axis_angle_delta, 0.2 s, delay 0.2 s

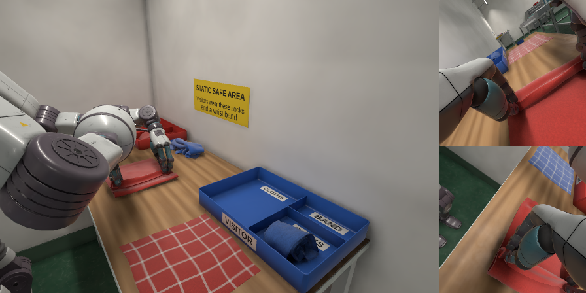R 434 -24 36, 1 -30 -95, -2 95 -30, 0, tips 21 43 153, 29 63 155, 6 62 153. L 622 -25 36, -1 -31 -95, -2 95 -31, 0, tips 20 -47 153, 26 -69 155, 6 -68 155. Base. Camera 298 -887 477, 54 76 -36, 82 -57 1

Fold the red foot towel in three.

right position: 0.0 -0.2 0.1; rotation: 0.96 0.29 0.00 1.4; gripper: 0.1; thumb: 0.1 -0.3 -0.2; index: 0.1 1.4 0.1; middle: 0.0 1.3 0.0
left position: 0.1 -0.1 0.0; rotation: 1.00 -0.01 0.00 1.1; gripper: 0.4; thumb: 0.2 0.6 -0.2; index: 0.4 -1.2 0.0; middle: 0.0 -1.4 -0.1
base: 0.0 0.0 0.0
